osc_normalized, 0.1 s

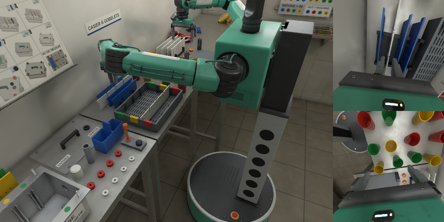R 475 -241 1108, -1 0 -100, 100 5 -1, 110. L 724 143 955, -1 0 -100, -100 -4 1, 22. Base. Camera -105 993 1618, 40 -68 -61, -88 -48 -4

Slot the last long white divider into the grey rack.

[0.000, 0.000, 0.000, 0.000, 0.000, 0.000, -1.00, -0.005, 0.005, -0.062, 0.000, 0.000, 0.000, 0.60, 0.000, 0.000, 0.000]
